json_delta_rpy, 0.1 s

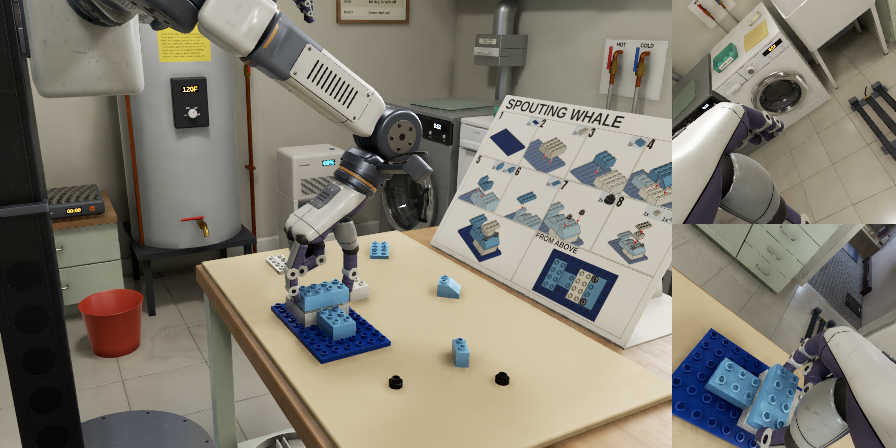R 238 -595 58, 0 0 -100, -100 -1 0, 40, tips 15 9 124, 15 81 125, 7 45 63, -10 43 56, -22 42 51. L 560 256 400, 0 0 -100, -100 0 0, 96, tips 15 12 123, 21 -106 124, 4 -106 125, -13 -107 122, -28 -104 102. Base. Camera -79 -1262 390, 43 85 -31, 89 -45 0

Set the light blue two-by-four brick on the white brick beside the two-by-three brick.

{"right": {"position": {"x": 0.0, "y": 0.0, "z": -1.5}, "grip": 0.26}}
